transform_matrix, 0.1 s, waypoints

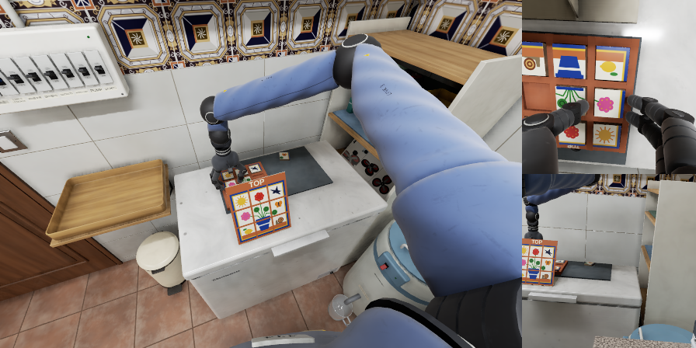R 780 -47 59, 1 -3 -100, -9 100 -3, 63, tips 0 -45 177, 15 40 178, -15 40 178. Base. Camera 137 -25 752, 68 -18 -72, -25 -97 0
matrix: -0.996 -0.088 0.006 0.780 -0.088 0.996 -0.033 -0.047 -0.003 -0.033 -0.999 0.059; gripper: 0.063; thumb: 0.000 -0.045 0.177; index: 0.015 0.040 0.178; middle: -0.015 0.040 0.178
base: 0.000 0.000 0.000

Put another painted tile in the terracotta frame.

matrix: -0.995 -0.098 0.009 0.782 -0.098 0.995 -0.030 -0.052 -0.006 -0.031 -1.000 0.070; gripper: 0.061; thumb: 0.000 -0.043 0.177; index: 0.015 0.041 0.178; middle: -0.015 0.041 0.178
